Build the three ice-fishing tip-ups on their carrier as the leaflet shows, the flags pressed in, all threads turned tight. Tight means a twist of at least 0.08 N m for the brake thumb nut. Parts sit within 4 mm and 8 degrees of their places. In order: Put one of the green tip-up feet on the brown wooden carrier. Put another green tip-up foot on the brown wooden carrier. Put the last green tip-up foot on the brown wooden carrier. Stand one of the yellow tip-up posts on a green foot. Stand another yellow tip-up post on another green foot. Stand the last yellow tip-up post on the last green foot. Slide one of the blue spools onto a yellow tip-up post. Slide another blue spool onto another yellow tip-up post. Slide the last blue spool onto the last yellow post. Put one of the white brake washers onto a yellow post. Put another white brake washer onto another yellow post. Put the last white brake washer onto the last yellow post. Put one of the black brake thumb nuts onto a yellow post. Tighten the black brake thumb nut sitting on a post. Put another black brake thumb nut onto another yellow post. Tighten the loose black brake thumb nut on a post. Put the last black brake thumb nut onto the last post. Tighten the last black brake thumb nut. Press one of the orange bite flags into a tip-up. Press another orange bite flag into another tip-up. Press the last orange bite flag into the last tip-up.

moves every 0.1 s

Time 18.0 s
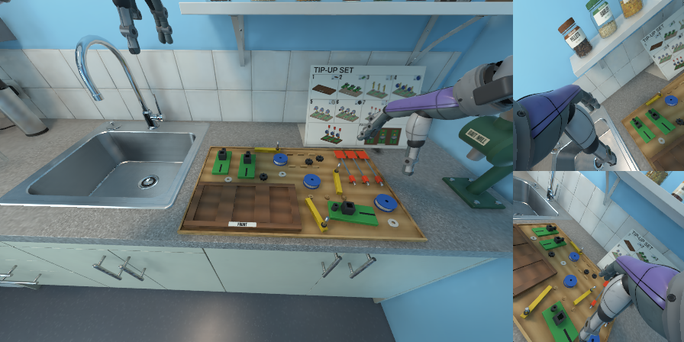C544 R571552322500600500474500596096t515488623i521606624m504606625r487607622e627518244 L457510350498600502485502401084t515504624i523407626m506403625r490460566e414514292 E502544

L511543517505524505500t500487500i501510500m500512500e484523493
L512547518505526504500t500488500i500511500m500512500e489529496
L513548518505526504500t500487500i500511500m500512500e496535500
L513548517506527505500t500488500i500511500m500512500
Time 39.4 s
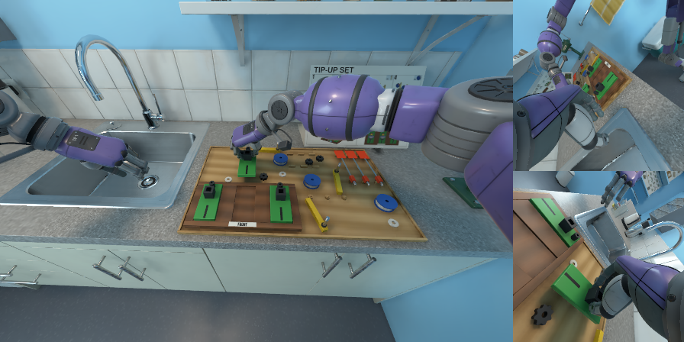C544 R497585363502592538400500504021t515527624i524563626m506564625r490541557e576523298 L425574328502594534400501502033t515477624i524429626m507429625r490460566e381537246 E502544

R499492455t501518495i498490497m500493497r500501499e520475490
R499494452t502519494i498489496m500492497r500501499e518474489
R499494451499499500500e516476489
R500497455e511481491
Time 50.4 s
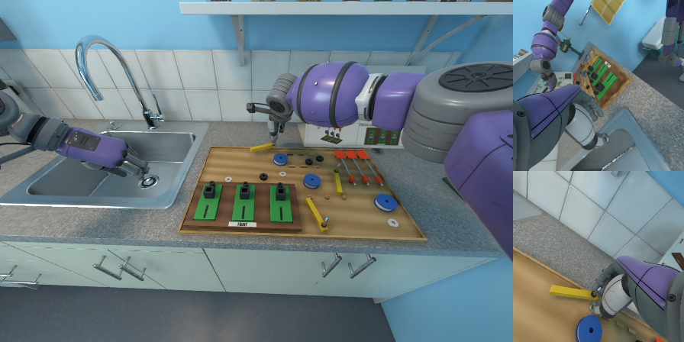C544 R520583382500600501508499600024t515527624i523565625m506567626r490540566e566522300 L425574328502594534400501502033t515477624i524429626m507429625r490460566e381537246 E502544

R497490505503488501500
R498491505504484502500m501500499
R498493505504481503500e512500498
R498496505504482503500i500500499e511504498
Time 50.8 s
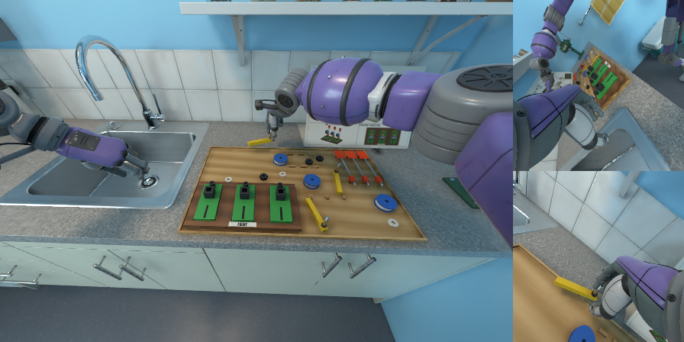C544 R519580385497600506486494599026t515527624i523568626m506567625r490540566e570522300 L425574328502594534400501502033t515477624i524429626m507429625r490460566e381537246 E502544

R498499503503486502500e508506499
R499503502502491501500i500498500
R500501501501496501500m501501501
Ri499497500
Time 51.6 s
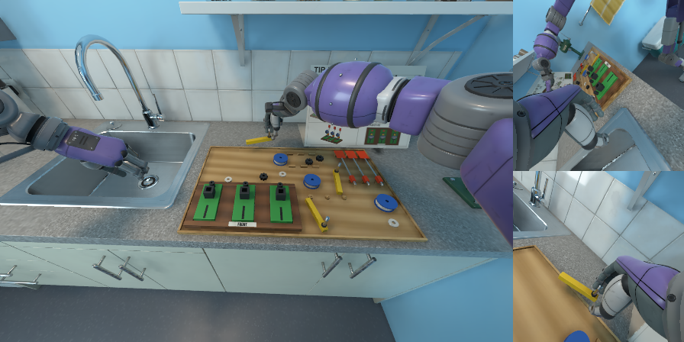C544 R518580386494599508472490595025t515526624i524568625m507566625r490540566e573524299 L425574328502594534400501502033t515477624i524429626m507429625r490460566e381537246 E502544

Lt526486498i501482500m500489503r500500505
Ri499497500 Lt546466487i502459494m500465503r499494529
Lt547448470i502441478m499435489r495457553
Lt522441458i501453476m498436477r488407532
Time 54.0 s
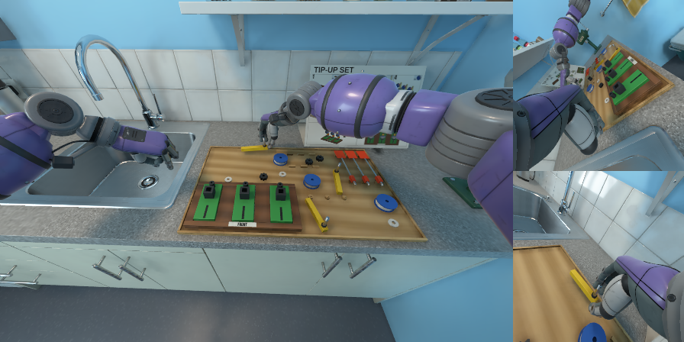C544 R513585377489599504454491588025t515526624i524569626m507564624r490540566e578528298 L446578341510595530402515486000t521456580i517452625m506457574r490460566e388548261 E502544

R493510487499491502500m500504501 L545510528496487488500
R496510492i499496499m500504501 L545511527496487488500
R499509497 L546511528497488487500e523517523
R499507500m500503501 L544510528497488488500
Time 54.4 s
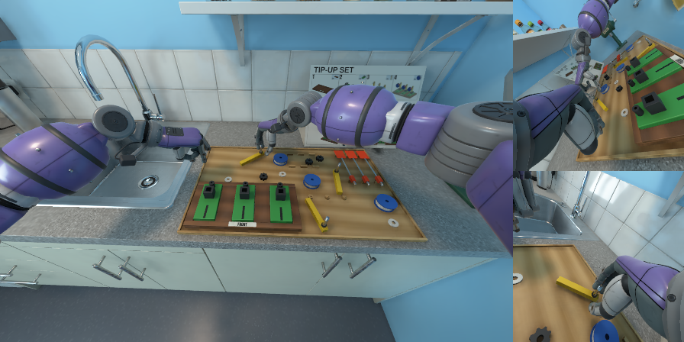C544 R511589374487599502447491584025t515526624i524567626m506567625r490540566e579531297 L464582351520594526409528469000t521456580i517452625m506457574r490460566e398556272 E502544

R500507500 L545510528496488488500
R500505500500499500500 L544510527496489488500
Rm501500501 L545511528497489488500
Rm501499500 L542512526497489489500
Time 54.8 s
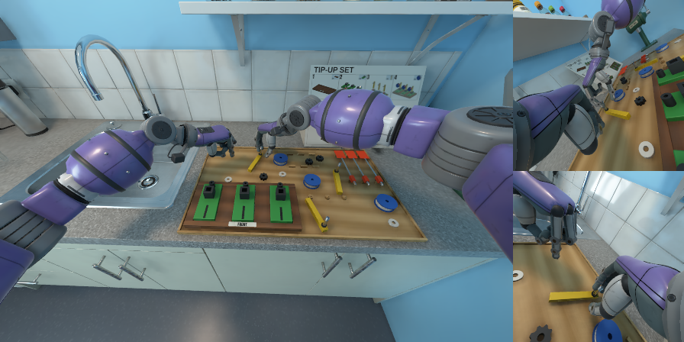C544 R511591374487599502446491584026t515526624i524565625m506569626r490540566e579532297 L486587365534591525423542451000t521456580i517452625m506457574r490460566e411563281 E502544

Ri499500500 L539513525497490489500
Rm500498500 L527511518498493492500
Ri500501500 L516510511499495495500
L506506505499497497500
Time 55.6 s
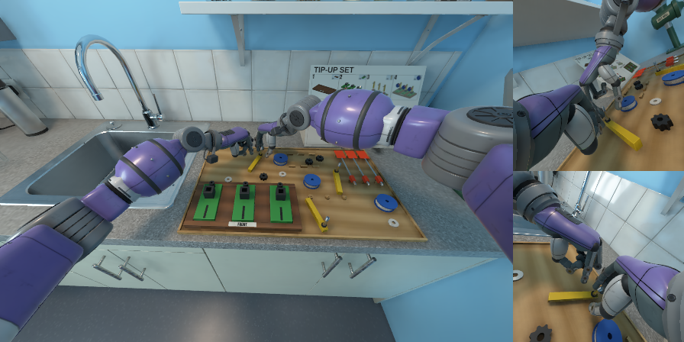C544 R511591374487599502446491584026t515526624i524567626m506567625r490540566e579532297 L499592373543587525436549441000t521456580i517452625m506457574r490460566e423568286 E502544

Rm501499500 L503502495
L507503490501499500500
L508504487
Ri500499499 L507504488
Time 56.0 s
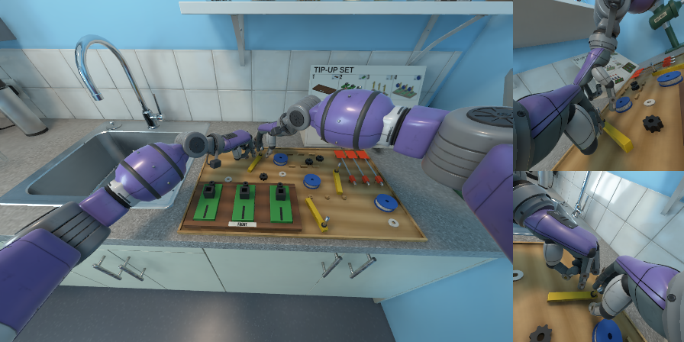C544 R511591374487599502446491584025t515526624i524567626m507566625r490540566e579532297 L502593370542587527436549441000t521456580i517452625m506457574r490460566e422570284 E502544

R499500500 L504506493e497501497
R497500501 L501507498
R497500502m499501500 L500506500
R497500502 L500506500
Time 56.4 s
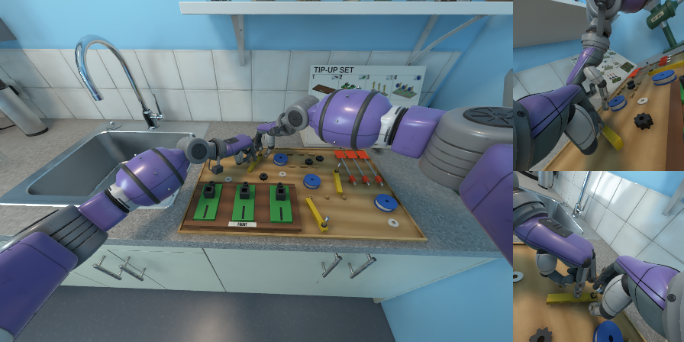C544 R510591374487599502446491584025t515526624i524567625m507566625r490540566e578532297 L503596368542587527436549441000t521456580i517452625m506457574r490460566e421570283 E502544

L500504500
R499499500
R500497500
R500494501
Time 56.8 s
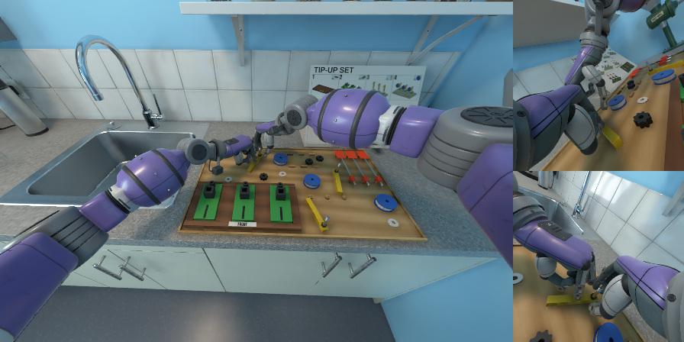C544 R510591374487599502446491584025t515526624i524567625m506567625r490540566e578532298 L502596368542586527436550441000t521456580i517452625m506457574r490460566e421571283 E502544

R499492501
R499491501 Li499501500
R499491501e499492500
R499492501
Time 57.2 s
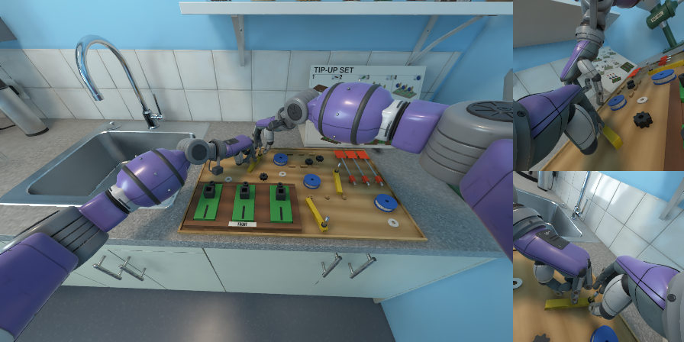C544 R510587375487599502446491584025t515526624i524567625m506567625r490540566e578530298 L502596368542586527436550441000t521456580i517452624m506457574r490460566e421571283 E502544

R499495500
hold
hold
hold
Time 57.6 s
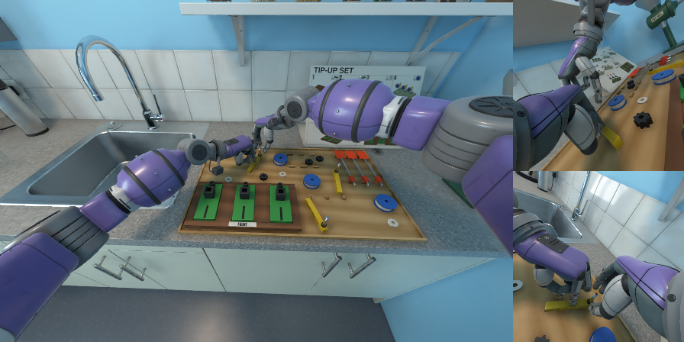C544 R509586375487599502446491584025t515526624i524567625m506567625r490540566e578529298 L503596368543586527436550441000t521456580i517453624m506457574r490460566e421571283 E502544

L499496498
L498489496
L495480494
R500499500 L490475492
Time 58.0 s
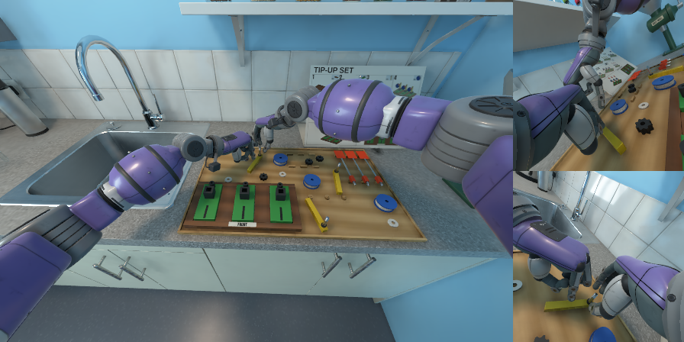C544 R509586375487599502446491584025t515526624i524567625m506567625r490540566e578529298 L501590366542587527436549441000t521456580i517454624m506457574r490460566e419569283 E502544

R502497500500496499500 L480477490i500498501
R506495500500490498500 L470481489
R510493499500484496500 L461486487
R512490499500479495500 L455489486500500500500
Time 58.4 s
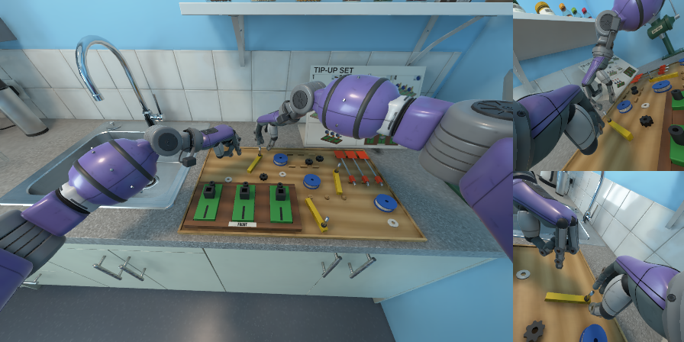C544 R513583374491600500432493573025t515526624i524567625m506567625r490540566e578530298 L487583361542587527436549441000t521456580i517452625m506457574r490460566e409565277 E502544

R513489499500475494500 L451492485
R513489498501475494500 L450494485
R511491498501479495500 L449494486
R508494499500485496500 L450494486e475485473
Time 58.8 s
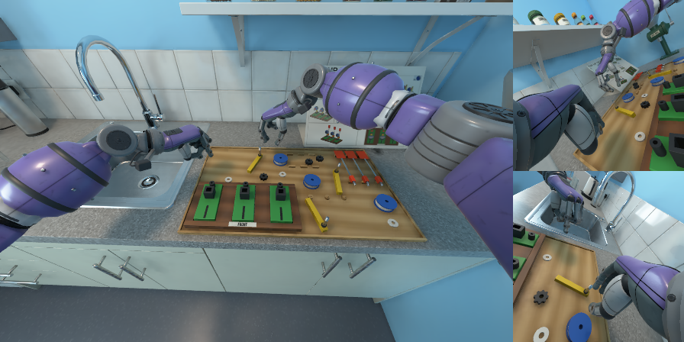C544 R518579374498600500413498550025t515526624i524567625m506567625r490540566e574531299 L468580355542587527436549441000t521456580i517452625m506457574r490460566e396560266 E502544

R504497499500492498500 L450495486
R502498500500497499500 L449495486
L450494486
R500500500 L449494486
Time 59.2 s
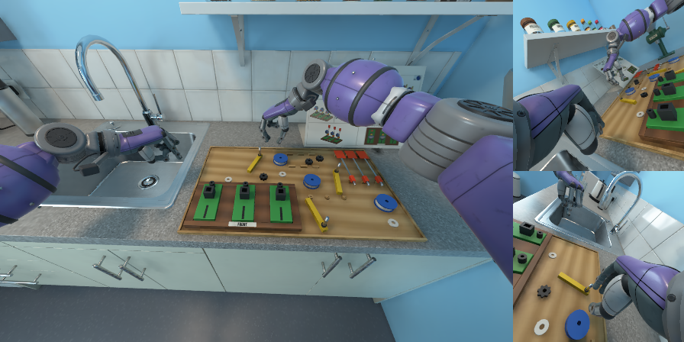C544 R519578373500600499410500543025t515526624i524567625m506567625r490540566e572531299 L444577348542587527436550441000t521456580i517452625m506457574r490460566e387554254 E502544

L451495486
L456495487
L466496491e493487488
L480498495e496490494
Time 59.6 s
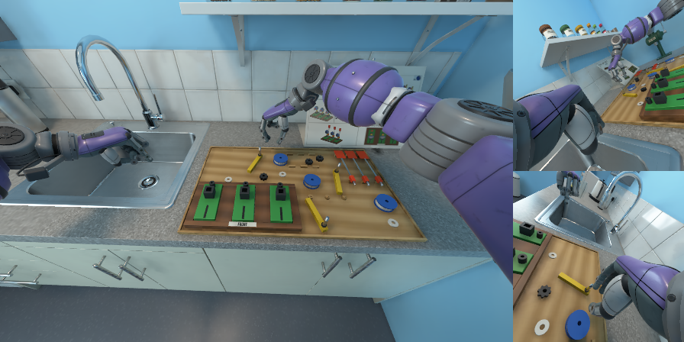C544 R519578373500600499410500543025t515526624i524567625m506567625r490540566e572531299 L427575344542586527436550441000t521456580i517452625m506457574r490460566e383548246 E502544

L491499497
L497500499
hold
hold
hold
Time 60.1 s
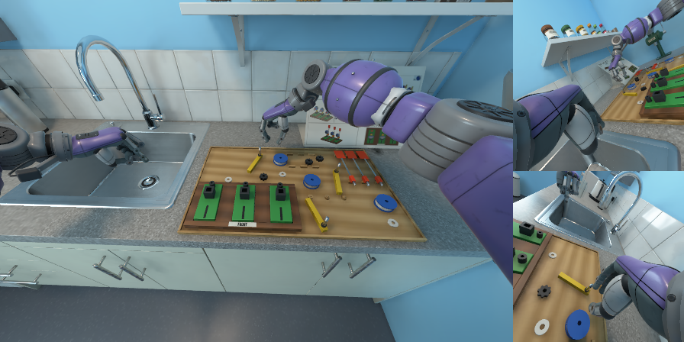C544 R519578374500600499410500543025t515526624i524567625m506567625r490540566e572531299 L425575343542587527436549441000t521456580i517452625m506457574r490460566e382547245 E502544

B500505500
B500513500
B500522500
B501525500
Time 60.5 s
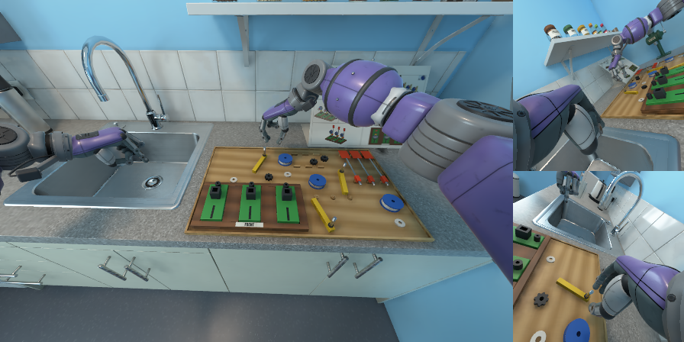C544 R519578374500600499410500543025t515526624i524567625m506567625r490540566e574531299 L425575343542587527436549441000t521456580i517452625m506457574r490460566e384547245 E502544

L498501500 B501523499
B500517499
B500508500
hold
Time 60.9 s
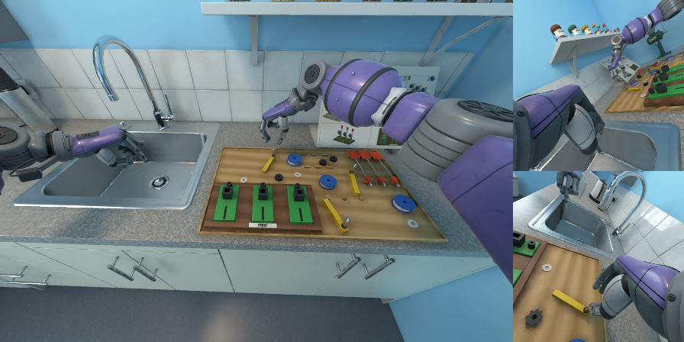C544 R519578373500600499410500543025t515526624i524567625m506567625r490540566e573531299 L426575343542587527436549441000t521456580i517452625m506457574r490460566e383547245 E502544

hold
hold
hold
hold
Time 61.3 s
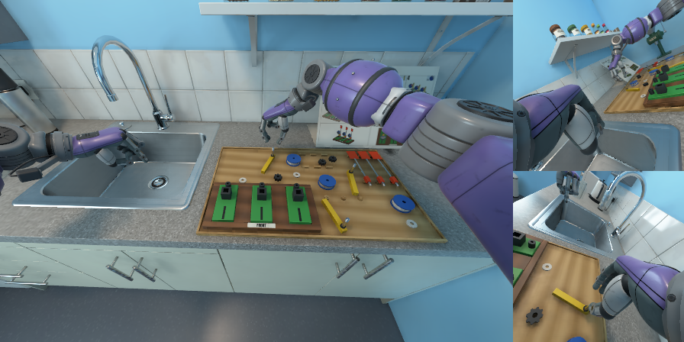C544 R519578374500600499410500543025t515526624i524567625m506567625r490540566e572531299 L425575343542587527436549441000t521456580i517452625m506457574r490460566e382547245 E502544

hold
hold
R500509500
R499519500501500500500
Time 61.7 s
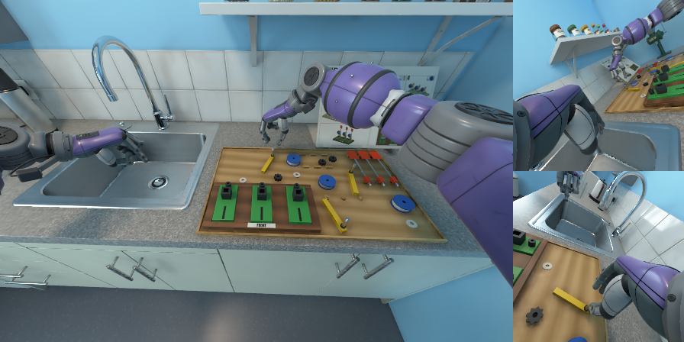C544 R519581374500600499410500543025t515526624i524567625m506567625r490540566e572532299 L425575343542587527436549441000t521456580i517452625m506457574r490460566e382547245 E502544

R499526500
R500527500
R500529499
R500529500t500502500i500499500m500497500
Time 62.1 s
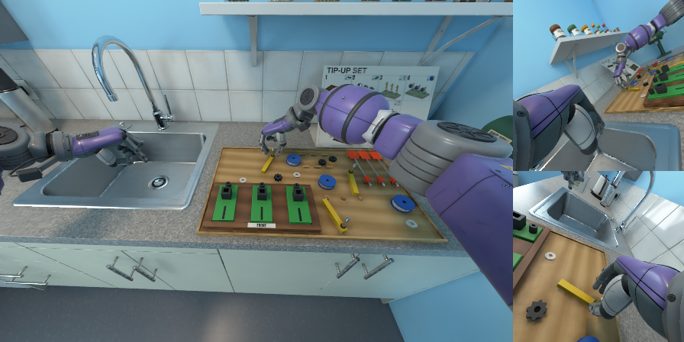C544 R518593373500600500410500543025t515526624i524567625m506567625r490540566e572538299 L425575343542587527436549441000t521456580i517452625m506457574r490460566e382547245 E502544

R500522500t500504500i500497500m500495500
R501515500i500497500m500495500
R501508500t500504500i500496500m500495500
R500503500t500503500i500496500m500495500
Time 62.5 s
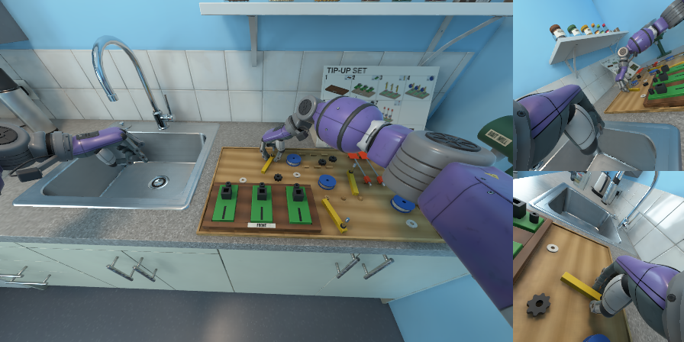C544 R519598373500600500410500543017t515530624i524563625m506561625r490540566e571542299 L425575343542587527436549441000t521456580i517452625m506457574r490460566e382547245 E502544

Rt500504500i500496500m500495500
Rt500505500i500496500m500495500
Ri500496501m500494500
Rt500501499i500496500m500500499
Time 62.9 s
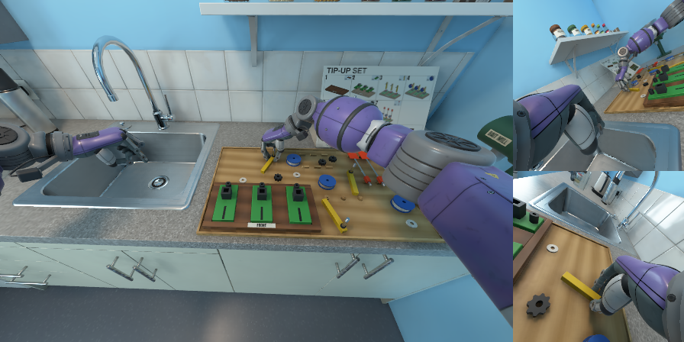C544 R519598373500600500410500543011t515531625i524558626m506556626r490540566e571542299 L425575343542587527436549441000t521456580i517452625m506457574r490460566e382547245 E502544

Ri500494500
Rt500508498i500497499m500496498
Rt501517496i499494498m500491498r500500498
Rt502524493i498491496m499489496r500500497
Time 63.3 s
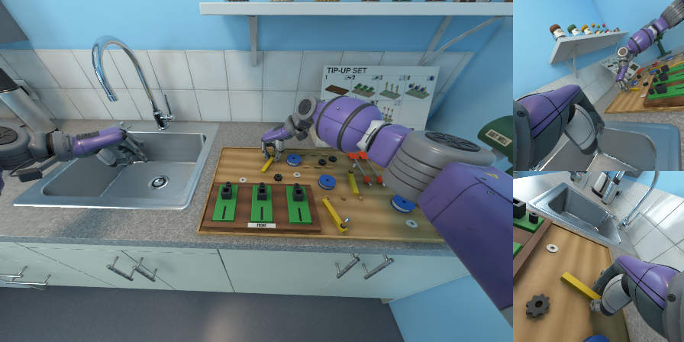C544 R519598373500600500410500543009t515532625i524556626m507555626r490540565e571542299 L425575343542587527436549441000t521456580i517452625m506457574r490460566e382547245 E502544

Rt502525491i497490495m499489494r500500497
Rm499488494r500500497
Ri498490496r500500497
Rr500500497
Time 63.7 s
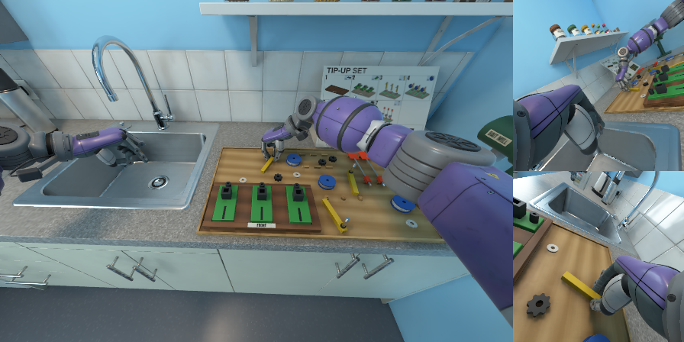C544 R519598373500600500410500543008t515532625i523557625m506555626r490540561e571542299 L425575343542587527436549441000t521456580i517452625m506457574r490460566e382547245 E502544

hold
R500500500r500501497
R500495500502499499500
R499489498505498499500e512490499
R495479493511497497500t502523492r500501498e525484495
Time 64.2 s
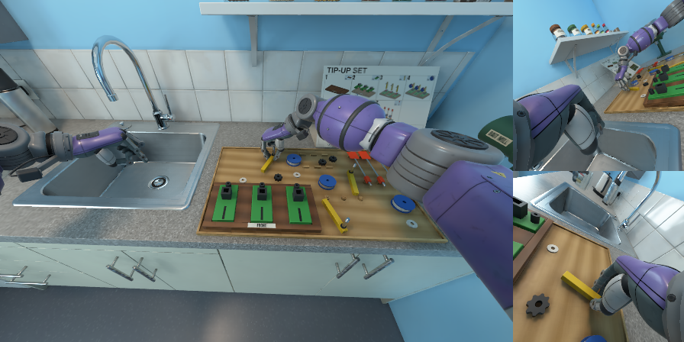C544 R519596373501600504409499542008t515533625i524557625m507555626r490541558e573540298 L425575343542587527436549441000t521456580i517452625m506457574r490460566e382547245 E502544

R491472486517495495500e534480491
R485472477522494494500e535477489
R481476470524493494500
R478480466524492494500
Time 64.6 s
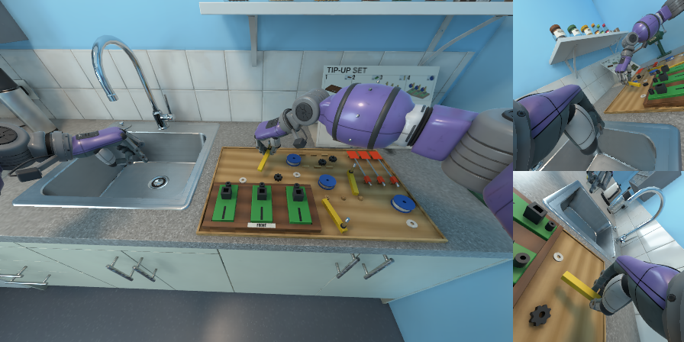C544 R513585366508594534406496534009t515533625i524557625m507555626r490542556e587531294 L425575343542587527436549441000t521456580i517452625m506457574r490460566e382547245 E502544

R476482465525492494500
R475483464526493494500
R477483466525493494500
R476483466526493494500m499487493r500501500
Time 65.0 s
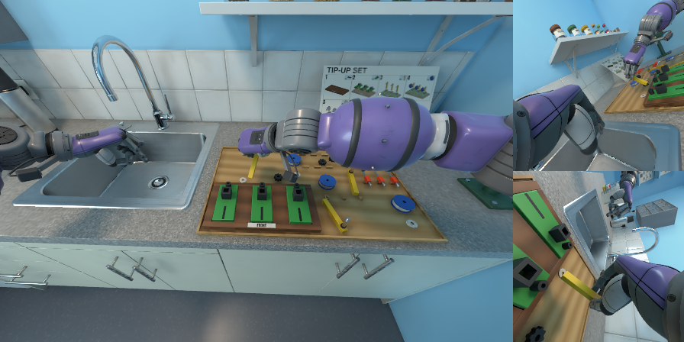C544 R503576352511573567402495521009t515533625i524557625m507555626r490542556e592530291 L425575343542587527436549441000t521456580i517452625m506457574r490460566e382547245 E502544

R477483467527494493500
R476483466527494493500
R476484466527494493500e482513508
R476487467526494493500e478512509
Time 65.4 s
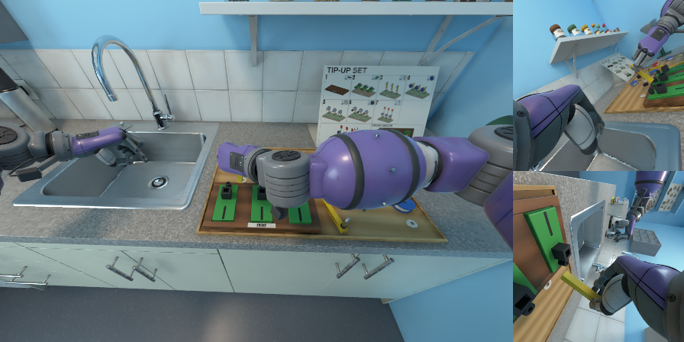C544 R495569340510546588401498512008t516532625i524556625m508555626r490543556e587537293 L425575343542587527436549441000t521456580i517452625m506457574r490460566e382547245 E502544

R477490468526494494500e475515508
R481498474522495495500e477517506
R485506478519496495500e479518504
R490510487514497496500
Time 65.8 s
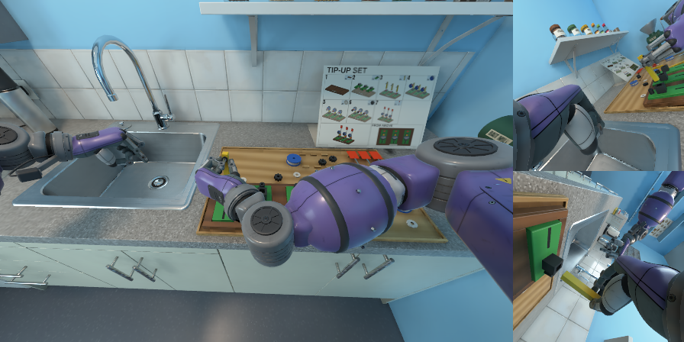C544 R485565328504512599400504504008t516532625i524556625m508555626r490543556e577544296 L425575343542587527436549441000t521456580i517452625m506457574r490460566e382547245 E502544

R495510493510498497500
R498507498
hold
R500500500500500500500
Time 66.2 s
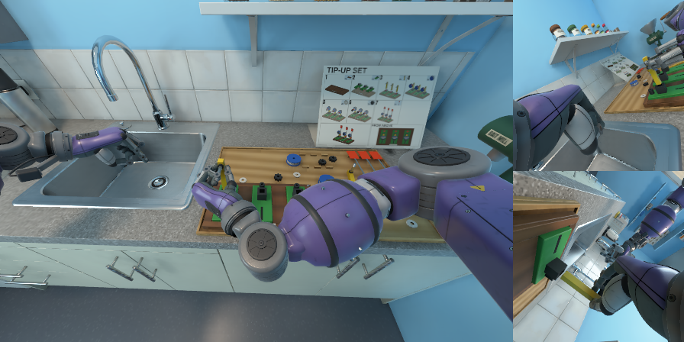C544 R483568325502499600400507502008t516532625i524556625m508555626r490543556e575547296 L425575343542587527436549441000t521456580i517452625m506457574r490460566e382547245 E502544

hold
Rt502523492i498491497m497486493
R500500500501500500500
R500500500502500500500
R500501499
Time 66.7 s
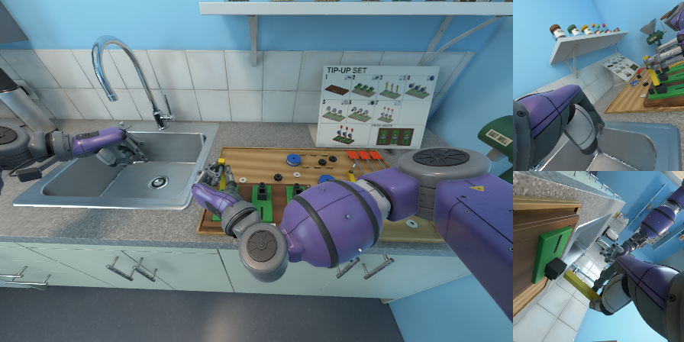C544 R483568325502498600400507502008t516532625i524557626m503554625r490543556e575548296 L425575343542587527436549441000t521456580i517452625m506457574r490460566e382547245 E502544

R500502499501500501500i498489496m502489494
R500504500
R500505500
R500506500
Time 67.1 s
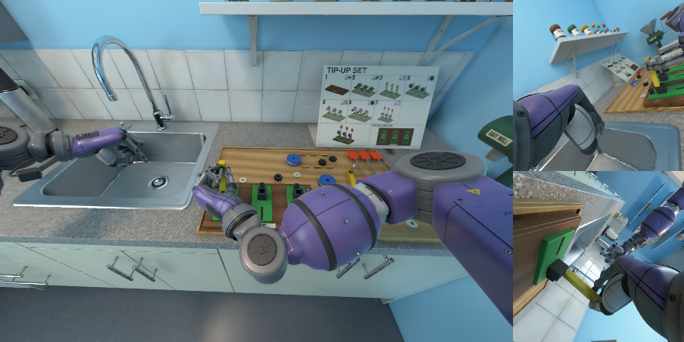C544 R483569325502497600400506502008t516532625i524557626m504554625r490543556e575549296 L425575343542587527436549441000t521456580i517452625m506457574r490460566e382547245 E502544

R500506500t500523491i498490496
R500500500500500500500
hold
hold
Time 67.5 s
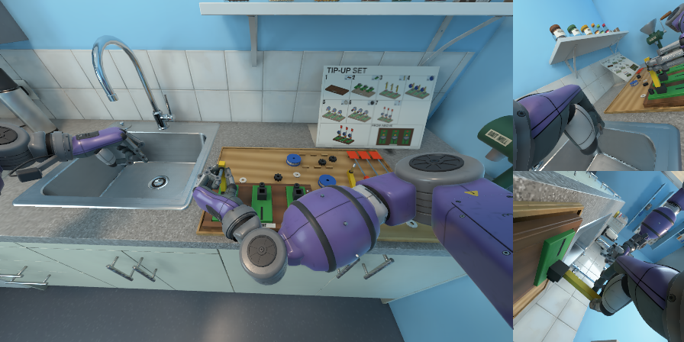C544 R483570325502497600400506502008t516532625i523557626m504554625r490543556e575550295 L425575343542587527436549441000t521456580i517452625m506457574r490460566e382547245 E502544

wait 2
Rt500523492m501488493
hold
R500498500500500499500
R500496500
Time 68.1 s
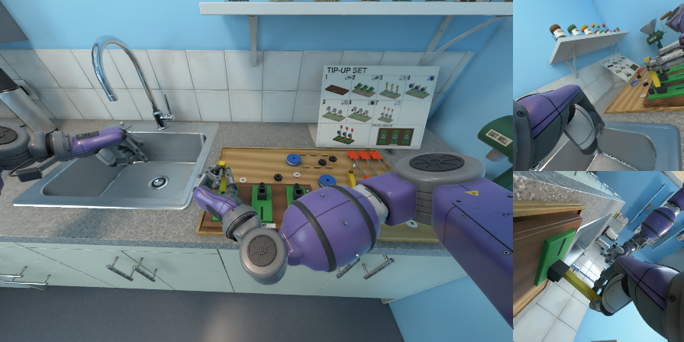C544 R483570325502497600400506503008t515532625i523557625m504554625r490543556e575549295 L425575343542587527436549441000t521456580i517452625m506457574r490460566e382547245 E502544

R499494501
R499494501499499500500
R499496500
R500498500t499523492
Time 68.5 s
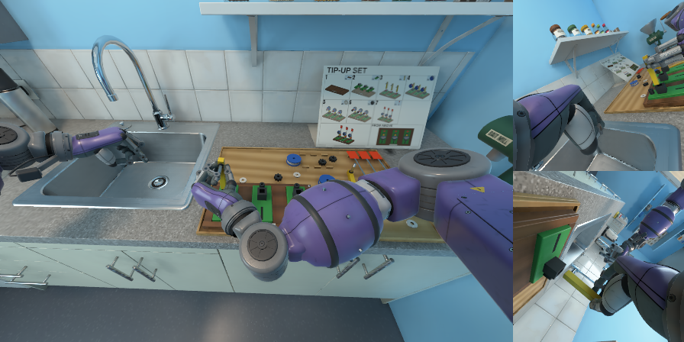C544 R483568325502498600400507502008t515532625i523557625m504554625r490543556e576548296 L425575343542587527436549441000t521456580i517452625m506457574r490460566e382547245 E502544

hold
hold
R500500500500500499500
R500500500500501498500
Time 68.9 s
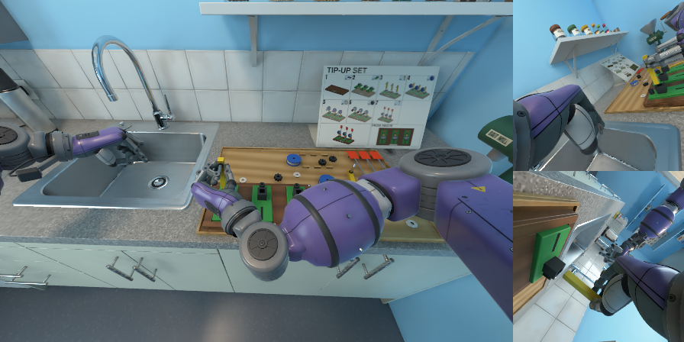C544 R483567325501498600400507502008t515532625i523557625m504554625r490543556e576548296 L425575343542587527436549441000t521456580i517452625m506457574r490460566e382547245 E502544

R500501499499501496500
R500501499498501495500
R500500500498502495500
R500500500
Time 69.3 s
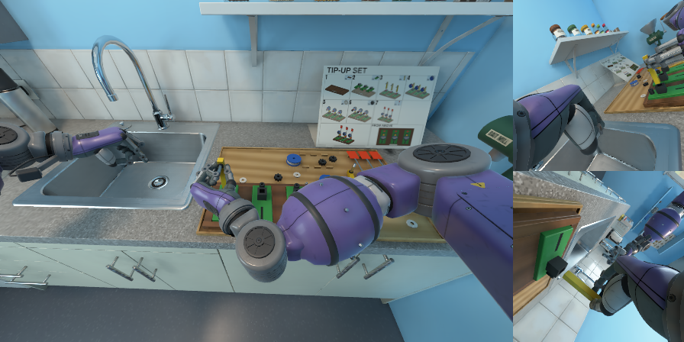C544 R483568325503500600401514503008t515532625i523557625m504554625r490543556e574546297 L425575343542587527436549441000t521456580i517452625m506457574r490460566e382547245 E502544

Rt498523492m501487493
hold
hold
R500501500
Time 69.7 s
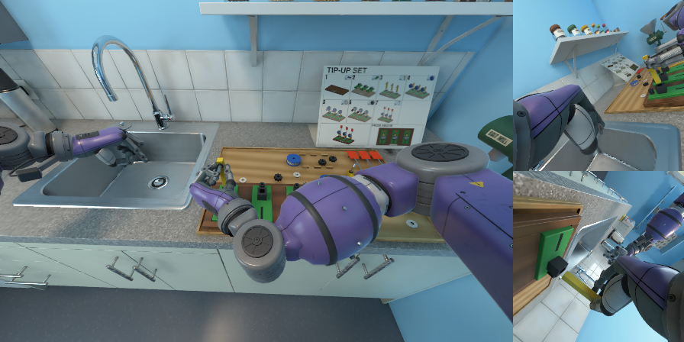C544 R483568325504500600401514504009t514531625i523556625m505554625r490543556e574546297 L425575343542587527436549441000t521456580i517452625m506457574r490460566e382547245 E502544

hold
R499502500
R499503500
R499505500
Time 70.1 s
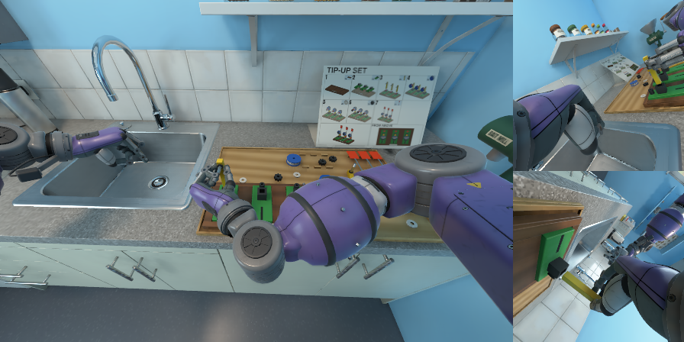C544 R483568325504500600401514504009t514531625i523556625m505554625r490543556e574547297 L425575343542587527436549441000t521456580i517452625m506457574r490460566e382547245 E502544

R500505500
R500505500
R500505500
R500506500
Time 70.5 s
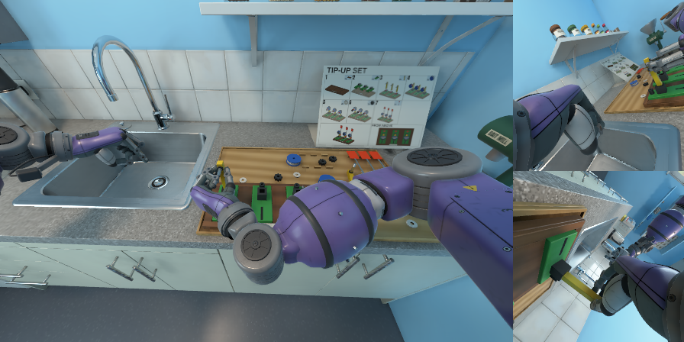C544 R482570325504499600401514504009t513531625i523556625m505554625r490543556e573548297 L425575343542587527436549441000t521456580i517452625m506457574r490460566e382547245 E502544

R500499500
R501499501
hold
Ri499493497m500487492
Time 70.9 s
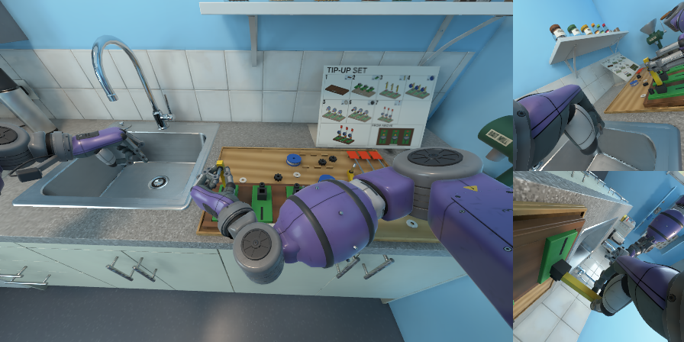C544 R483570325504500600401514504009t513531625i523556625m505554625r490543556e574548296 L425575343542587527436549441000t521456580i517452625m506457574r490460566e382547245 E502544

hold
hold
R500497500t501524492i499492497m503486492
R501494499
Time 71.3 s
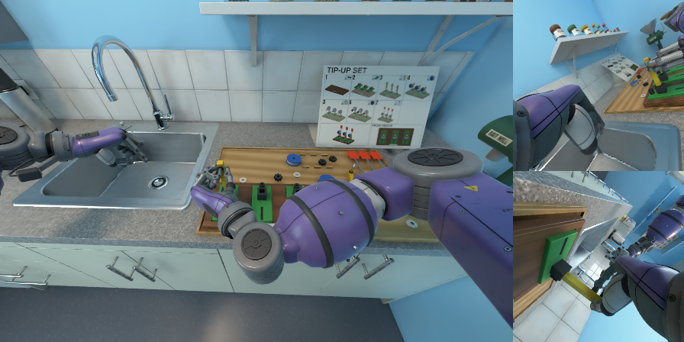C544 R483570325504500600401514504008t513531625i523556625m502554624r490543556e574548297 L425575343542587527436549441000t521456580i517452625m506457574r490460566e382547245 E502544

R501493499499499501500
R500494500
R500497501500500501500
R500499500
